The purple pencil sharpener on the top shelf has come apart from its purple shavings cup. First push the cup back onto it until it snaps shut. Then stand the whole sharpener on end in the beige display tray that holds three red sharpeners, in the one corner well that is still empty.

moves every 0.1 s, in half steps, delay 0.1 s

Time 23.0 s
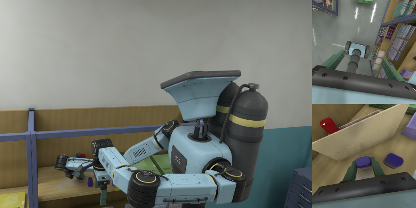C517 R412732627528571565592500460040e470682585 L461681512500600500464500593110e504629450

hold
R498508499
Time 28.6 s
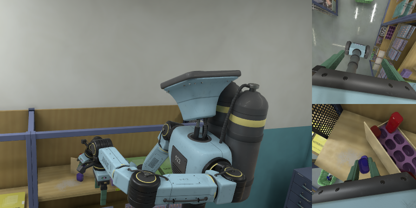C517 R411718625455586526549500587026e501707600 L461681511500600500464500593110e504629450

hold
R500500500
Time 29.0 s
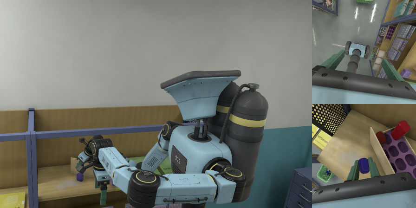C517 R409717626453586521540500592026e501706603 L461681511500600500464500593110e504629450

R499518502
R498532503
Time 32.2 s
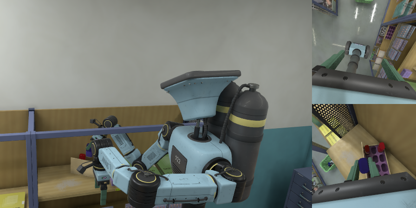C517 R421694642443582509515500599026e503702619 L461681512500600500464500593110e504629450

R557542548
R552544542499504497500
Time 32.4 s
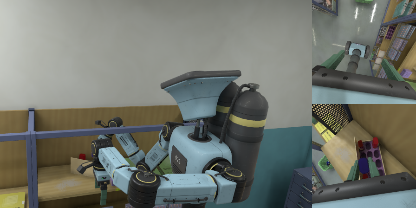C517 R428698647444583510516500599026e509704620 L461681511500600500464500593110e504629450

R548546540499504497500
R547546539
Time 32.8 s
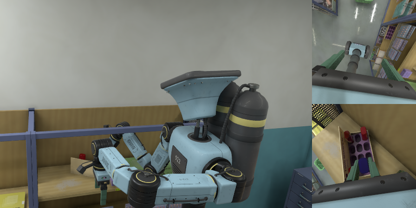C517 R439708656446583510518500598026e520708620 L461681511500600500464500593110e504629450

R509508508501502498500
hold
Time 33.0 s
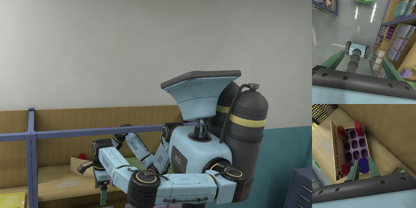C517 R442711659446584510519500598026e523709619 L461681512500600500464500593110e504629450

hold
R500500500
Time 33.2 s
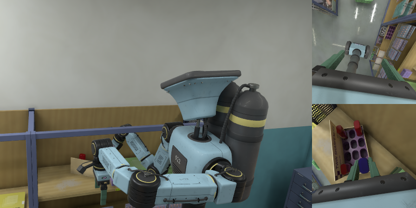C517 R442712659447584511519499598026e523709620 L461681511500600500464500593110e504629450

hold
R501508498
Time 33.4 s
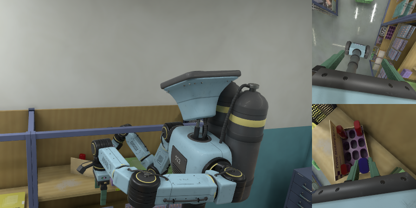C517 R442711659447584511519499598026e523708620 L461681511500600500464500593110e504629450

R500524496
R500534496
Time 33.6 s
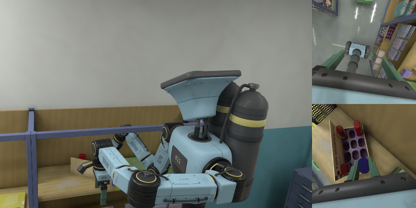C517 R442712659447584511519499598026e523709619 L461681512500600500464500593110e504629450

R499532497
R500528500e506508483
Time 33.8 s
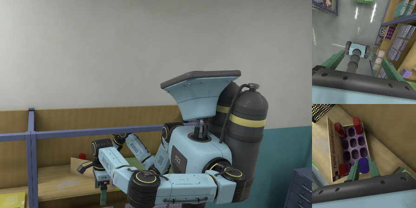C517 R442716658447584511519499598026e525710618 L461681511500600500464500593110e504629450

R500530500
R500530500
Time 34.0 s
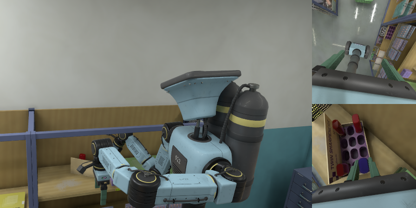C517 R442719658447584511519499598026e526710616 L461681512500600500464500593110e504629450

R500526500
R500518500
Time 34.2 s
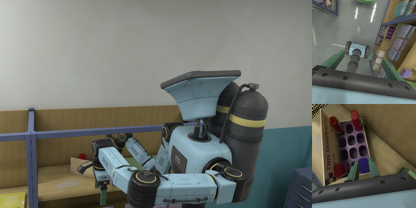C517 R442722658447584511519499598026e526711615 L461681511500600500464500593110e504629450

R500508500
hold
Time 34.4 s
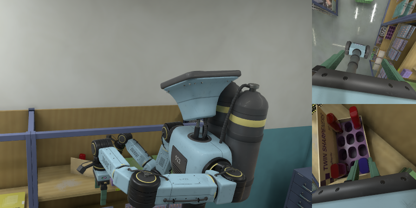C517 R442724658447584511519499598026e527711614 L461681512500600500464500593110e504629450

hold
R500500500500500500516
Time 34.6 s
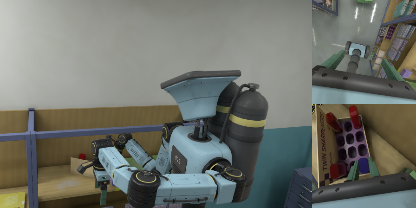C517 R442725658447584511519499598026e527711614 L461681511500600500464500593110e504629450

hold
hold
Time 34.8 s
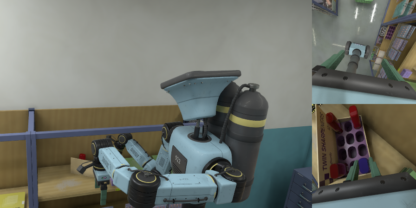C517 R442725658447584511519499598036e527711614 L461681511500600500464500593110e504629450

hold
R503494499
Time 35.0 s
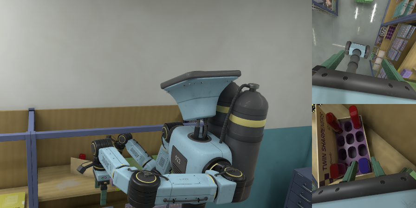C517 R442725658447584511519499598042e527711614 L461681511500600500464500593110e504629450

R517474496
R530450493502500501514
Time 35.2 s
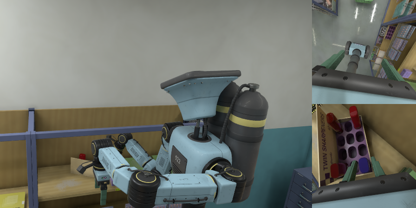C517 R443724658447584511519499598042e527711614 L461681512500600500464500593110e504629450

R540432492
R543426492
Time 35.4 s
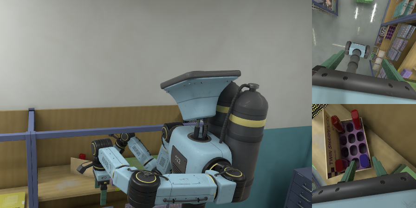C517 R447717657446584512520499598055e529711615 L461681512500600500464500593110e504629450

R528454494
R508486498498500499500
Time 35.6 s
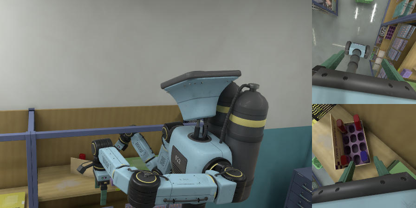C517 R451709657446583512520498598056e529711617 L461681511500600500464500593110e504629450

hold
hold
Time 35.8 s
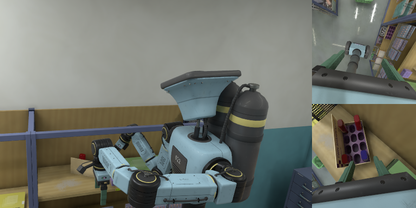C517 R451709656447584511520499598056e529710617 L461681511500600500464500593110e504629450

hold
hold
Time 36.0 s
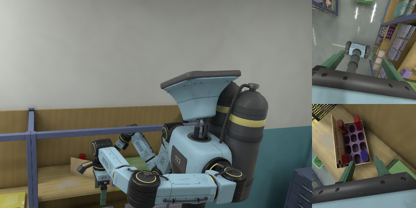C517 R451709656447584511520499598056e529710617 L461681512500600500464500593110e504629450

hold
R500500500
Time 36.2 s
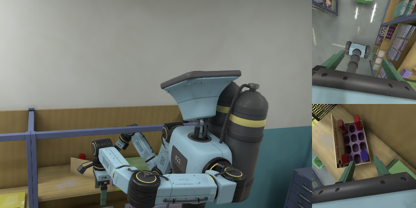C517 R451709656447584511520499598056e529710617 L461681511500600500464500593110e504629450

hold
hold
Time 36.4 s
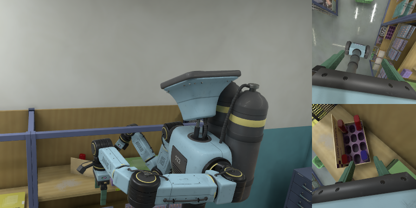C517 R451709656447584511520499598056e529710617 L461681512500600500464500593110e504629450

hold
hold
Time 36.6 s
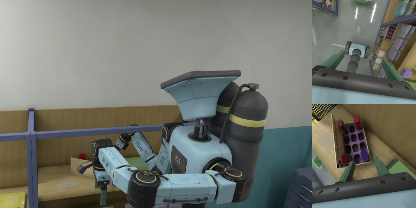C517 R451709656447584511520499598056e529710617 L461681512500600500464500593110e504629450

done
